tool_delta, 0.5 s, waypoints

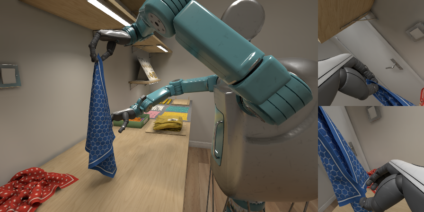R -184 250 634, -4 47 -88, -100 -4 2, 29, tips 15 25 124, 21 69 125, 4 69 125. L -211 -33 559, -35 88 -32, 64 47 60, 0, tips 15 -42 123, 21 -55 125, 4 -52 124. Base. Camera 1220, 0 22 98, 100 -1 0

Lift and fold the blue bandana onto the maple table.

R507499530499500501499t499500500i501500500m500500500 L500500500500500500501t501492497i500507498m500501500 B500500500
